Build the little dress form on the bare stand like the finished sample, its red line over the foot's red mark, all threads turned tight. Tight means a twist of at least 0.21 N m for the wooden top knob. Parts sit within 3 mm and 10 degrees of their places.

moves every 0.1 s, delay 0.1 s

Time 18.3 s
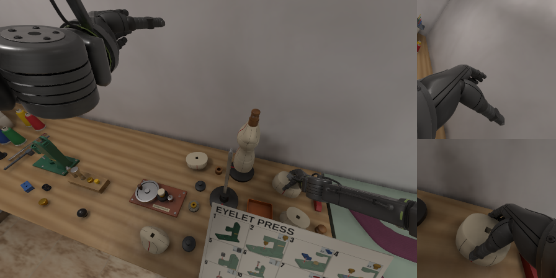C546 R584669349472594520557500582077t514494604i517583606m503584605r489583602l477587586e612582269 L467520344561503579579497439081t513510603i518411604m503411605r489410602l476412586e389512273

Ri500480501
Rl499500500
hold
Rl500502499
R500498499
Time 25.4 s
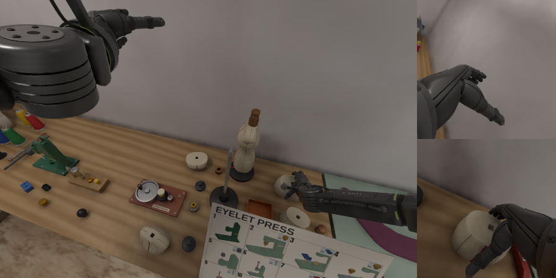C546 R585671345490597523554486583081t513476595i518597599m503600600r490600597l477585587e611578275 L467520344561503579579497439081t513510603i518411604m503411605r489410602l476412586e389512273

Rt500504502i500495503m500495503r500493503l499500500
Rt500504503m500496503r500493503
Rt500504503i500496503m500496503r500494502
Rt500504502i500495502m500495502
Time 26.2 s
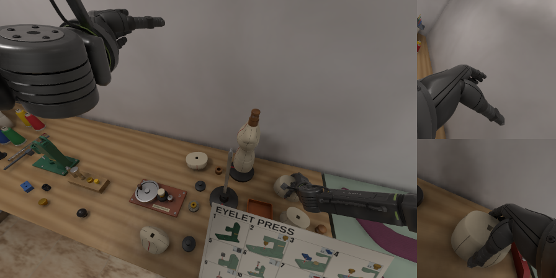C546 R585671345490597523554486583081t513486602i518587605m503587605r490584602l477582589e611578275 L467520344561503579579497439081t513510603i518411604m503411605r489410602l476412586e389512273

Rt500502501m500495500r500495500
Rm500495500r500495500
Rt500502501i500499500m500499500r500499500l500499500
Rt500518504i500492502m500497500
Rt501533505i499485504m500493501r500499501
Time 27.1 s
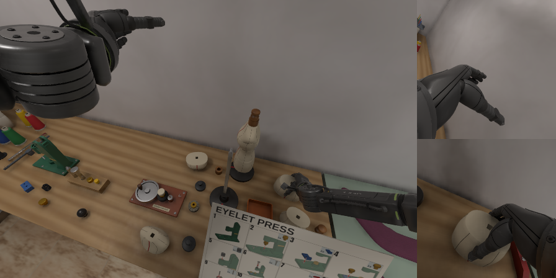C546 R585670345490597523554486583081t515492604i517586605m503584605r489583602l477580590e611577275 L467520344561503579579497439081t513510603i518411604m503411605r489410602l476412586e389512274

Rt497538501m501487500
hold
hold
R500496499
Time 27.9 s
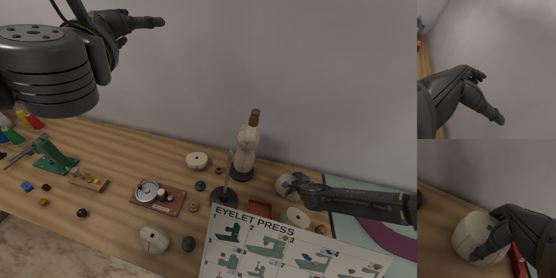C546 R585667344490597523554486583080t513492604i518585605m503584605r489583602l477581589e612576274 L467520344561503579579497439081t513510603i518411604m503411605r489410602l476412586e389512273

R499474500
R499482499
hold
R500496499
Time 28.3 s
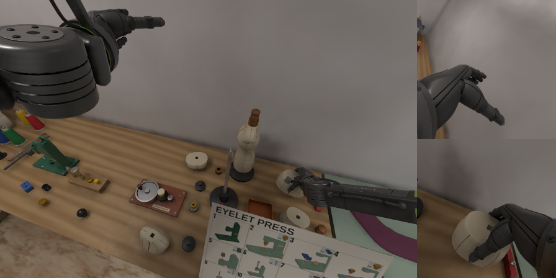C546 R585660345490597523554486583080t513492604i518585605m503584605r489583602l477581589e615572272 L466520344561503579579497439081t513510603i518411604m503411605r489410602l476412586e389512273

hold
Rt498537501i499484503l500499500
hold
R499492499
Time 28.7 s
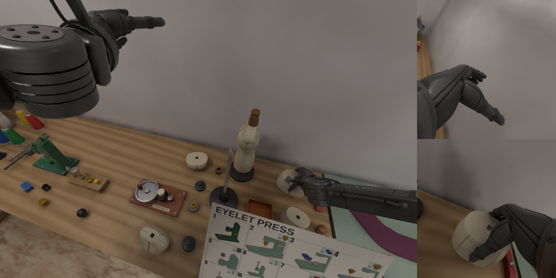C546 R585659345490597523554486583081t512492604i518586605m503584605r489583602l477580590e615572271 L467520344561503579579497439081t513510603i518411604m503411605r489410602l476412586e389512273

R498481499l500502499e503489499
R497466499500499500500e507480495
R494452498500497500500
R492441497500494500500
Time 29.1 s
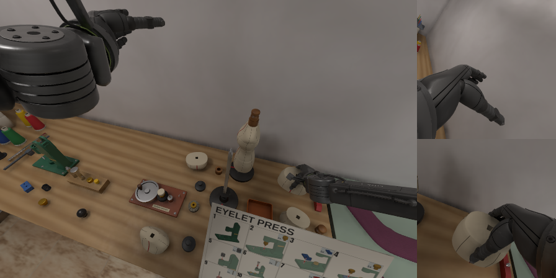C546 R584653345490597523553486584081t511491604i518586605m503583606r489583602l477581589e616569270 L467520344561503579579497439081t513510603i518411604m503411605r489410602l476412586e388512273

R489435496500493500500
R488432496500492500500
R486431496500492500500t501537502e510474481
R485431496500492500500e507475483 Le500499500
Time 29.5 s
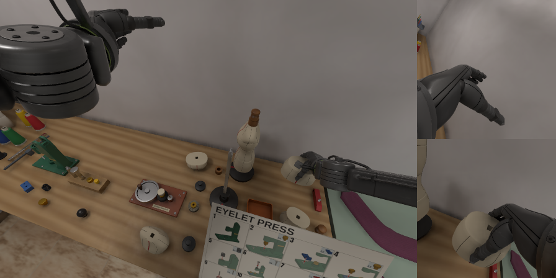C546 R581632344488597522547486587081t511491604i518586605m503583606r489583602l477582589e620560264 L467520344562503579579497439081t513510603i518411604m503411605r489410602l476412586e388512273

R484432496500491500500
R483432496500491500500
R483432495500491500500
R483431495500492500500
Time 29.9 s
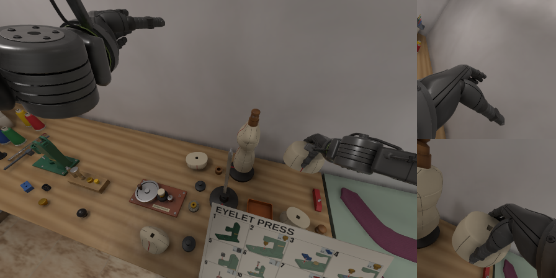C546 R576610343486597521538486591081t512491604i518586605m503583606r489582602l477582589e623552258 L467520344561503579579497439081t513510603i518411604m503411605r489410602l476412586e389512273

R483432495500492500500
R482432495500492500500e498477498
R481432495500492500500t502538502i498483503e497477501
R482435495500492500500e495476503
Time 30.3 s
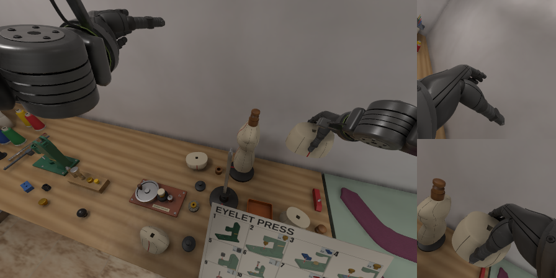C546 R571588342484597519530486594081t512491604i518585605m503583606r489582602l477582589e623547255 L467520344561503579579497439081t513510603i518411604m503411605r489410602l476412586e389512273

R484442495500493500500
R488456496500494500500
R492474497
R497488498
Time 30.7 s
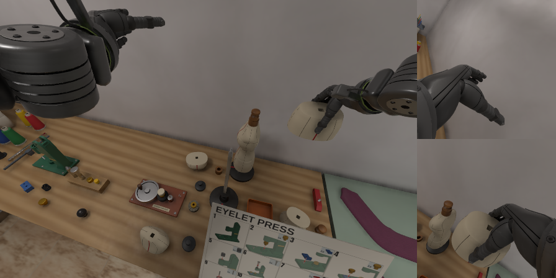C546 R566570340483597518523486596081t513491604i517586605m503583606r489582602l477582589e622540256 L467520344561503579579497439081t513510603i518411604m503411605r489410602l476412586e389512273

hold
hold
hold
R499499499
Rt499537502r502494501 B500505497
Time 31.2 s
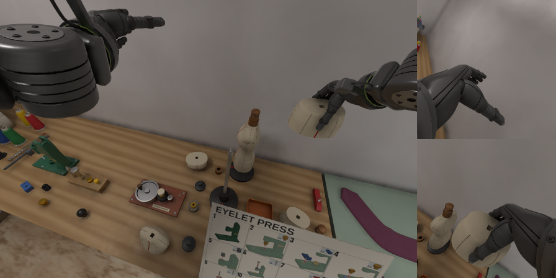C546 R565568340483597518522486597081t513491604i517586605m503583606r489582602l477582589e622539256 L467520344561503579579497439081t513510603i518411604m503411605r489410602l476412586e389512273

B501514493
B501525488
B502535483
B502544479
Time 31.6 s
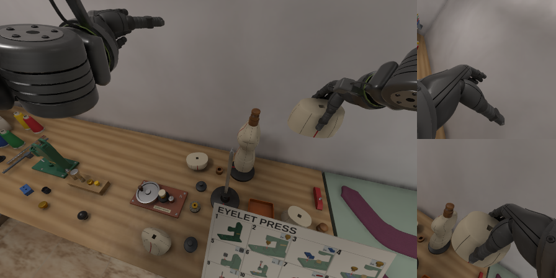C546 R565569341482597518522486597081t513491604i517586605m503583606r490582603l477582589e619539257 L466520344561503579579497439081t513510603i518411604m503411605r489410602l476412586e386512273

B503551475
B504556472
B504561470
B504564469
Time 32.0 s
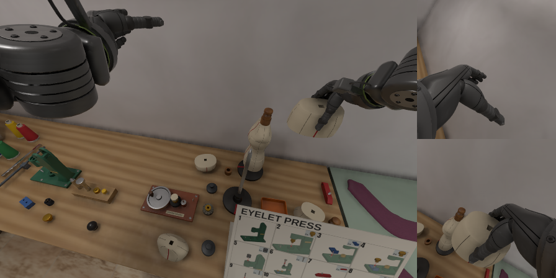C546 R565568341483597518522486597081t513491604i517586605m503583606r490582603l477582589e621539257 L466520344561503579579497439081t513510603i518411604m503411605r489410602l476412586e388512274

B505565468
B505564468
B504562469
B504558471
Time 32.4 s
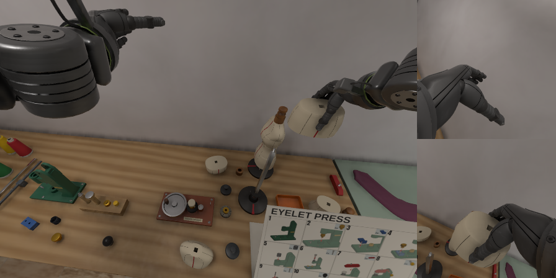C546 R565568341483597518522486597081t513491604i517586605m503583606r490582603l477582589e622539256 L467520344561503579579497439081t513510603i518411604m503411605r489410602l476412586e389512274

B503553474
B503546477
B502538481
B501529486
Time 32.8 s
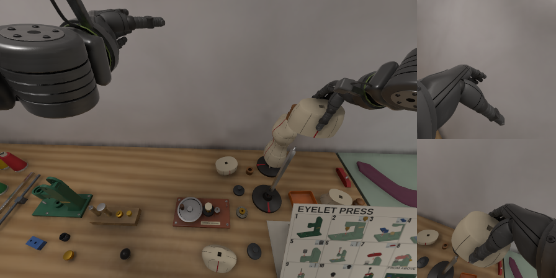C546 R566568340483597518522486597081t513491604i517586605m503583606r490582603l477582589e623539256 L467520344562503579579496439081t513510603i518411604m503411605r489410602l476412586e390512273

B501519491
B501508495
hold
hold
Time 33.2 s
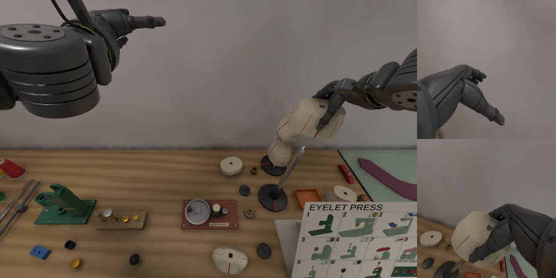C546 R566568340483597518522486597081t513491604i517586605m503583606r490582603l477582589e623539256 L467520344562503579579496439081t513510603i518411604m503411605r489410602l476412586e391512273

hold
hold
Ri500483503r500495500
hold
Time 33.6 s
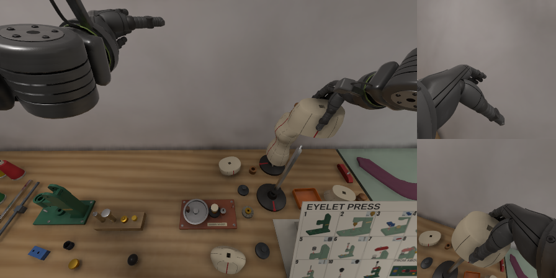C546 R565569340482597518522486597081t513491604i517586605m503583606r490582603l477582589e621539256 L466520344561503579579497439081t513510603i518411604m503411605r489410602l476412586e388512273

hold
Rr501493501
hold
hold
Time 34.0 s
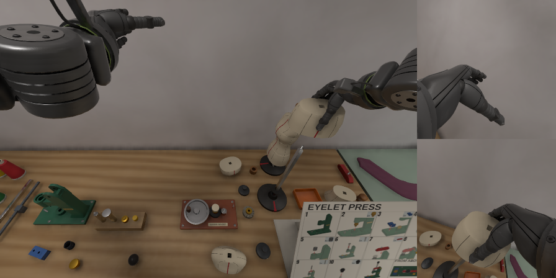C546 R565568340483597518522486597081t512491604i518585606m503583606r489582602l477582589e622539256 L467520344561503579579497439081t513510603i518411604m503411605r489410602l476412586e389512273

hold
R481502502
R464508505500499500500
R448518508
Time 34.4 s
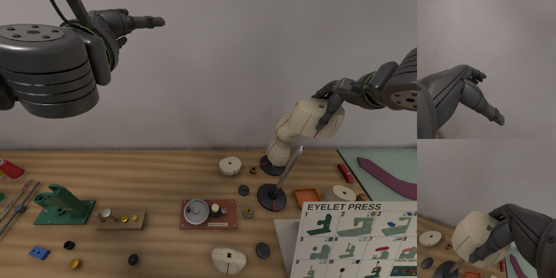C546 R564569341483597518522486597081t512491604i518585606m503583606r489582603l477582589e621539257 L467520344561503579579497439081t513510603i518411604m503411605r489410602l476412586e389512273

R442527510500498500500
R442536510e472493549
R444542509501498501500e469499549
R448547507501498501500e466505548
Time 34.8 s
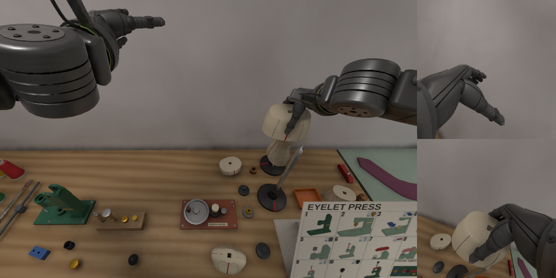C546 R547577344483597517521487597081t512491604i518585606m503583606r489582603l477582589e614535271 L467520344561503579579497439081t513510603i518411604m503411605r489410602l476412586e389512273

R450550506
R453552506500498501500
R454555507500498501500
R456556507e461529539
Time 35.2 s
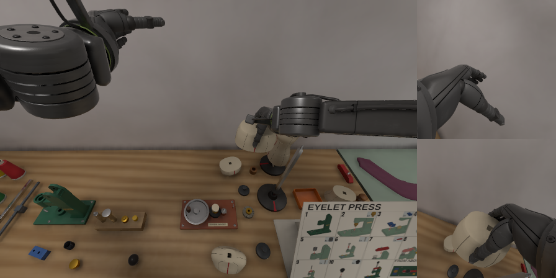C546 R530593347482597517519486597081t512491604i518585606m503583606r489582603l477582589e603538287 L467520344561503579579497439081t513510603i518411604m503411605r489410602l476412586e389512273

R457557506501498500500e460532535
R458556506501498500500e459533531
R458557506t500536502i498485502r501494501e457538528
R458556506500498501500e456540523
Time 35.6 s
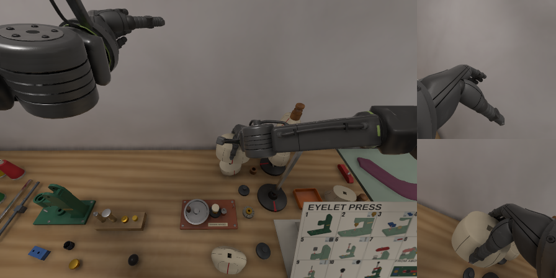C546 R516611349481597517517486598081t512491604i518585606m503583606r489582603l477582589e590548299 L467520344561503579579497439081t513510603i518411604m503411605r489410602l476412586e389512273

R458557506e455540519
R457556507501498501500
R457555507501498500500
R456555507501498500500e450543506
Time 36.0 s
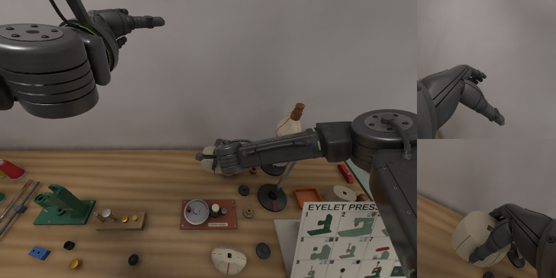C546 R501630352480597516515487598080t512491604i517584605m503583606r489582603l477582589e575561306 L467520344561503579579497439081t513510603i518411604m503411605r489410602l476412586e389512273

R457555507e447542502
R459555507501498500500e448541497
R463555506e450541492
R472550505e461540487
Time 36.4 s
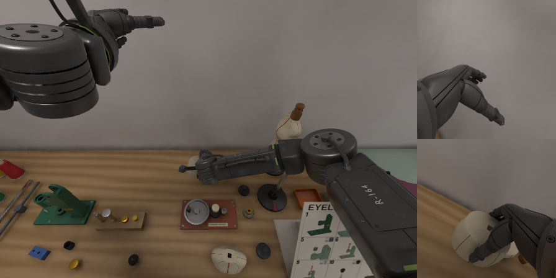C546 R487649354480597516513486598080t512491604i517584605m503583606r489582603l477582589e558575308 L467520344561503579579497439081t513510603i518411604m503411605r489410602l476412586e389512273

R482544503500499501500e472541484
R491535501e484537483
R497527500e491531484
R501516500501500500500e496521489
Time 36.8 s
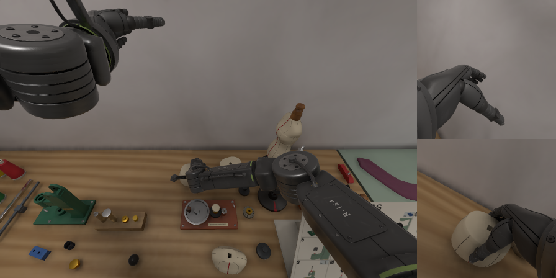C546 R478666356479597515511487598080t512491604i517584605m503583606r489582603l477582589e547590302 L467520344561503579579497439081t513510603i518411604m503411605r489410602l476412586e389512273

hold
R502502499
hold
hold
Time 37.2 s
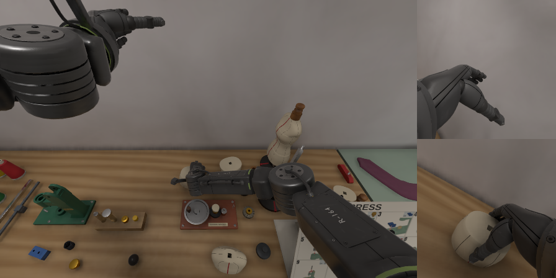C546 R478669356479597516511486598080t512491604i517584605m503583606r489582603l477582589e546593300 L467520344561503579579497439081t513510603i518411604m503411605r489410602l476412586e389512273

Ri500487502m501487500
hold
hold
R502499499
R503499499
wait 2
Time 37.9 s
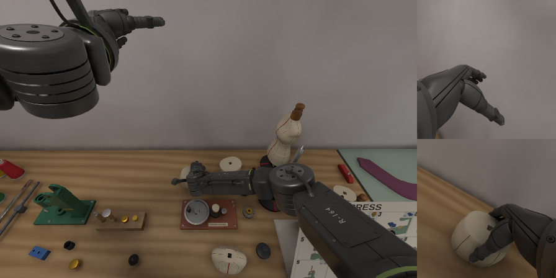C546 R479669356479597516511486598080t512491604i517584605m503583606r489582603l477582589e547593300 L467520344562503579579497439081t513510603i518411604m503411605r489410602l476412586e389512273

hold
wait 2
R501501499500500499500
R501502499e498506496
R501503498499500499500e499509495
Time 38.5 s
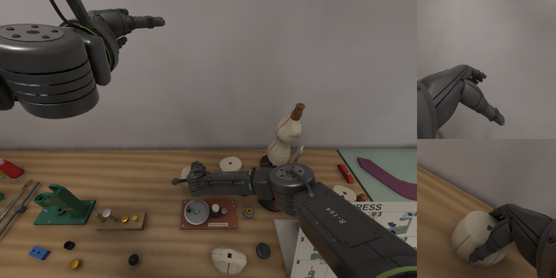C546 R479669356480597516511486598080t512491604i517584605m503583606r489582603l477582589e547593300 L467520344561503579579497439081t513510603i518411604m503411605r489410602l476412586e389512273

R501503498499500499500
R502503498
R502503499
hold
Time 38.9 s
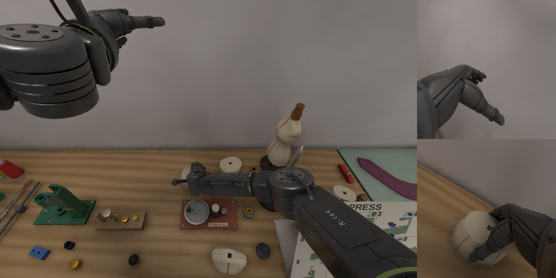C546 R479670356481597515511487599080t513491604i518584605m503583606r489582603l477582589e547595299 L467520344561503579579497439081t513510603i518411604m503411605r489410602l476412586e389512273

R501499499
hold
hold
hold
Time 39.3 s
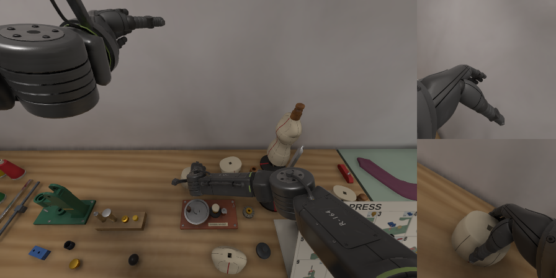C546 R479670356481597515511487599080t513491604i518584605m503583606r489582603l477582589e547595299 L467520344561503579579497439081t513510603i518411604m503411605r489410602l476412586e389512273

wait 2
Rt500528503i499490502m500489500r500495500
Rt500510502i500496501m500496500r500498500
Rt500499500i500501500m500501500r500501500
Rt500499500i500501500m500501500l500501500
Rt500499500i500501500m500502500r500502500l500502499
Ri500501500m500502500r500503500l500503499
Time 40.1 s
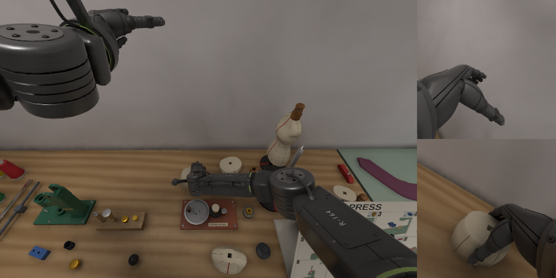C546 R479670356481597515511487599081t513488603i518586605m503585606r489584603l477582588e547595299 L467520344561503579579497439081t513510603i518411604m503411605r489410602l476412586e389512273

Rt500498499i500503499m500505499r500506499l500504498
Rt500492496i500510495m500511496r500511496l499509494
Rt499490494i500513493m500511495r500510495l500510493
Rt500495496i500512493m500508496r500509496
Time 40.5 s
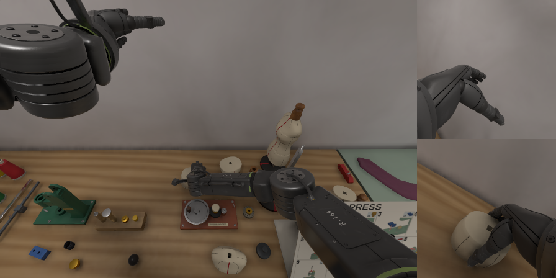C546 R479670356481597515511487599081t513485601i518591604m503590604r489590601l477587586e547595299 L467520344561503579579497439081t513510603i518411604m503411605r489410602l476412586e389512273

Rt500499499i500507496
Ri500503498l499504497
R501498499
R503491499t500501500
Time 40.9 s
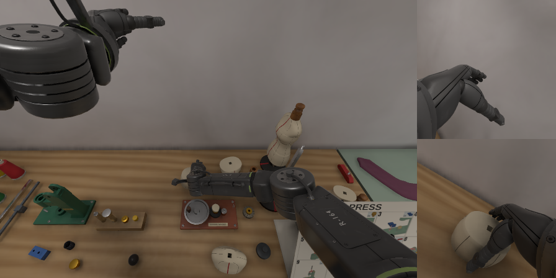C546 R479670356481597515511487599081t513480599i518598600m503598600r489599598l478592583e547595299 L467520344561503579579497439081t513510603i518411604m503411605r489410602l476412586e389512273

R506481498l499503498
R511467498
R516456498e530476512
R523447499500500502500e538470512
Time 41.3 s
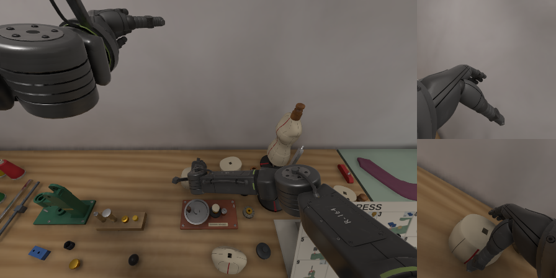C546 R481665356481597515511487599081t513481599i517597600m503598600r489599598l476595580e550593300 L467520344562503579579497439081t513510603i518411604m503411605r489410602l476412586e389512273

R527441501500500504500e544466510
R531439506500500506500e547466506
R534440511499500507500e546466503
R536441515499501507500e545466499
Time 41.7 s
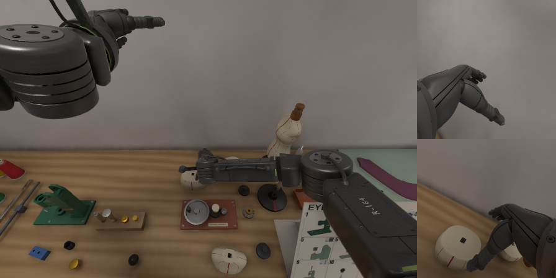C546 R488647356477596516511487598081t513481599i517597600m503598600r489599598l476596580e564583304 L467520344562503579579497439081t513510603i518411604m503411605r489410602l476412586e389512273

R537441518499501508500e543466496
R538443519500501508500e541467493
R540444519500500508500e538468491
R542445518500500508500e537470488
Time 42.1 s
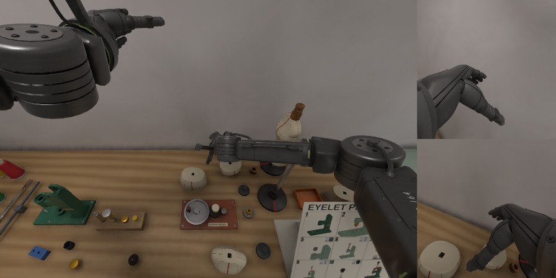C546 R500628362470594515513489598081t513481599i517597600m503598600r489599598l476596580e578572303 L466520344562503579579497439081t513510603i518411604m503411605r489410602l476412586e389512273

R544447517500500508500e538471484
R546449516500501508500
R549451515500501508500
R551453514500501508500
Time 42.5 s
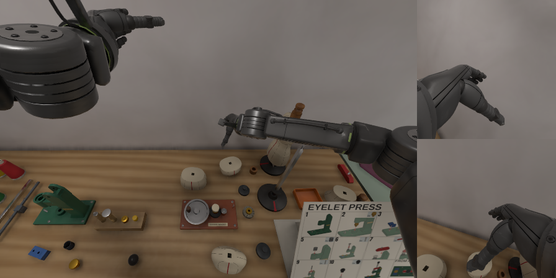C546 R513611368461591515515490598081t513481599i517597600m503598600r489599598l476596580e591562298 L467520344562503579579497439081t513510603i518411604m503411605r489410602l476412586e389512273

R554455512500501508500
R556459510500500508500e530481474 Le501500502
R559462509500500508500
R561465507500500508500
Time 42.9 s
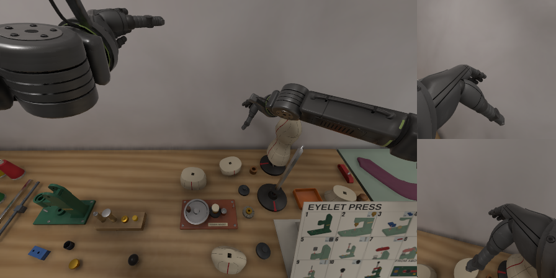C546 R530596373453587515516492598081t513481599i517597600m503598600r489599598l476596580e602556290 L467520344562503579579497439081t513510603i518411604m503411605r489410602l476412586e389512273

R563468505500501508500
R565472502500501508500
R566475499500501508500
R566478496500501508500
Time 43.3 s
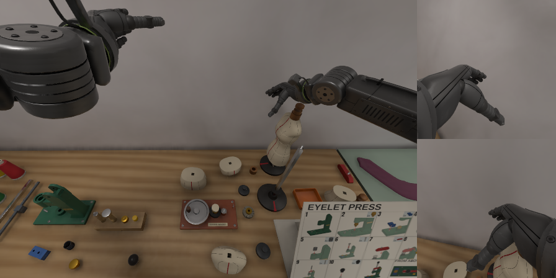C546 R551585375446583515518494598081t513481599i517597600m503598600r489599598l476596580e610553281 L467520344562503579579497439081t513510603i518411604m503411605r489410602l476412586e389512273

R567480493500501508500
R567482490500501508500e514502475
R567484487501500508500e513501477
R566486484501500507500
